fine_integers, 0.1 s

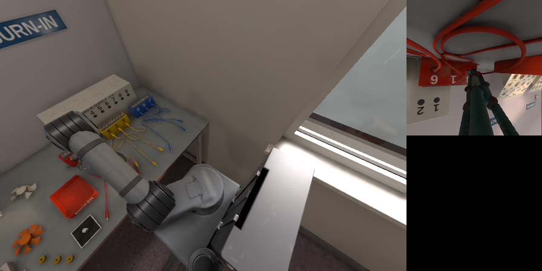R 662 223 47, 82 34 -46, -58 48 -66, 14. Base. Camera -18 110 727, 33 -47 -82, -82 -58 0
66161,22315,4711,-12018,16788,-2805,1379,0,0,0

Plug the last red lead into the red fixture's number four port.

66724,22439,4620,-12056,16757,-2829,0,3,2,1
